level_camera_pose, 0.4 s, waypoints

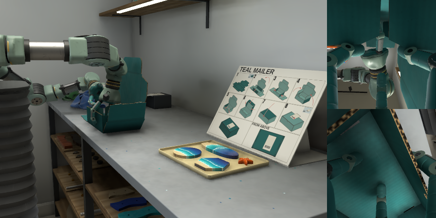R -247 307 1383, -21 97 -10, -82 -12 56, 68, tips 0 -42 146, 36 21 146, -37 21 146. L -274 232 1537, 43 29 -85, 68 52 52, 58, tips 0 36 146, 33 -19 147, -33 -18 146. Base. Camera 330, 0 18 98, 100 0 0
R438577596479597490418488556068t500500500i500500500m500500500 L431558634543529415568552552058t500500500i500500500m500500500 B500500500

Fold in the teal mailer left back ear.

R436565593477597488418487555090t500493501m476510500 L432559635543529415568552552061t500504501
